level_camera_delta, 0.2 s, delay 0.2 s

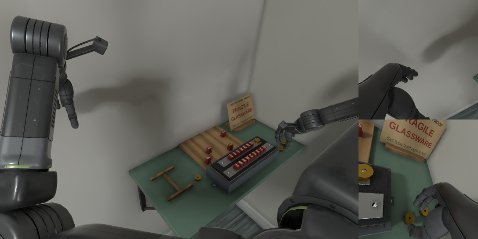R 476 661 789, 1 100 0, -9 0 100, 35, tips 15 22 124, 24 72 125, 6 72 126, -10 40 66, -21 39 59. L -278 290 464, 0 100 0, 61 0 -79, 96, tips 15 12 123, 21 -106 124, 4 -106 125, -13 -107 122, -28 -104 102. Base. Camera 704, 0 56 83, 100 0 0

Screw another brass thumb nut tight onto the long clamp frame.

R500522499501501501501t500500500i500500500m500500500r500500499l500500500 L500500500 B500500500
